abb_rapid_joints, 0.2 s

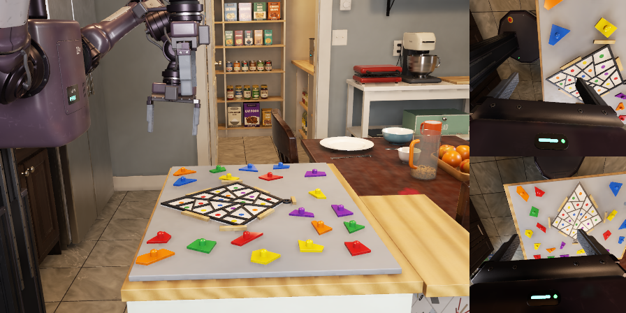R joints -30 146 61 109 -84 48 155, 415 -156 334, 0 0 -100, 0 100 0, 110. L joints 132 46 -117 133 -64 29 82, 339 120 182, -9 -16 -98, 99 -10 -7, 110. Torso joints 757. Base. Camera 497 -1047 443, 1 96 -28, 100 -1 -2
T_ROB_R: MoveAbsJ [-30.0,146.5,61.2,109.0,-83.8,47.7,155.3], vmax, fine, tool0;
T_ROB_R: g_MoveTo 110.0;
T_ROB_L: MoveAbsJ [131.8,46.3,-117.0,132.8,-64.4,29.2,81.9], vmax, fine, tool0;
T_ROB_L: g_MoveTo 110.0;
Set_torso [757.4];
Set_base [0.0,0.0,0.0];

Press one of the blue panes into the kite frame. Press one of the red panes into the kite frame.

T_ROB_L: MoveAbsJ [136.2,43.2,-120.9,133.2,-64.2,28.8,80.1], vmax, fine, tool0;
Set_base [-0.1,-0.1,0.0];
